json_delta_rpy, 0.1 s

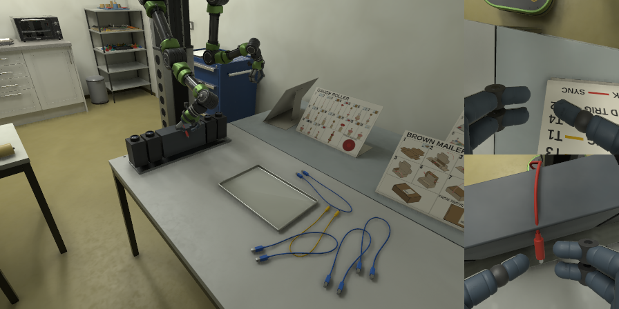R 516 -311 871, -52 15 -84, 21 98 4, 22, tips 0 -20 130, 12 19 130, -12 19 131. L 368 321 972, 8 -14 -99, -6 99 -14, 22, tips 0 20 130, 12 -19 131, -12 -19 130. Base. Camera 1600 -966 1479, -64 57 -51, 65 76 3

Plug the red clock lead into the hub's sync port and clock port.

{"right": {"position": {"x": -3.9, "y": 0.6, "z": -7.5}, "rotation": {"roll": 0.5, "pitch": 0.5, "yaw": 0.0}}}
